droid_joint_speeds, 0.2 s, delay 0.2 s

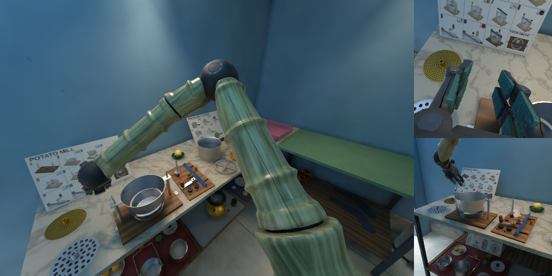R joints 128 12 52 113 60 45 110, 762 135 215, 68 23 -70, 21 -97 -12, 44. Torso joints 574. Camera 129 -47 674, 77 -46 -45, -51 -86 0

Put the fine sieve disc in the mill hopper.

[-0.24, -0.44, -0.05, -0.64, 0.59, -0.41, -1.03, 0.61, 0.000]
